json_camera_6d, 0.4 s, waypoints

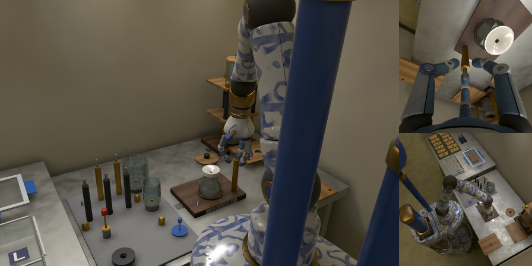R 116 81 1066, -2 90 44, -57 -38 73, 29, tips 0 -22 146, 20 12 147, -19 11 147. Base. Camera 676, 3 -90 -43
{"arm": {"position": [0.116, 0.081, 1.066], "rotation": [-0.825, 0.233, -0.515, -0.565, -0.379, 0.733], "gripper": 0.029, "thumb": [0.000, -0.022, 0.146], "index": [0.020, 0.012, 0.147], "middle": [-0.019, 0.011, 0.147]}, "base": [0.000, 0.000, 0.000]}

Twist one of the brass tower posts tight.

{"arm": {"position": [0.116, 0.081, 1.066], "rotation": [-0.078, 0.438, -0.895, -0.997, -0.059, 0.058], "gripper": 0.029, "thumb": [0.000, -0.022, 0.146], "index": [0.020, 0.012, 0.147], "middle": [-0.020, 0.010, 0.146]}, "base": [0.000, 0.000, 0.000]}
